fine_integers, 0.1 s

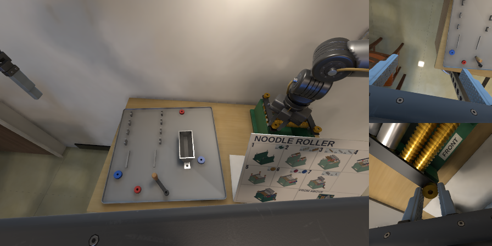R 440 -383 152, 0 -1 -100, -74 -67 1, 26. L 420 400 396, 0 0 -100, -17 -98 0, 110. Base. Head -3 56. Camera 121 -4 668, 56 -3 -83, -5 -100 0
44004,-38338,15243,28651,-12730,-7,2586,42017,40025,39576,31278,-2730,7,11000,0,0,0,-546,9774

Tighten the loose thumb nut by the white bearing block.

44019,-38338,15229,27629,-14819,-17,1217,42032,40025,39563,31276,-2730,3,11000,2,0,-3,-554,9774
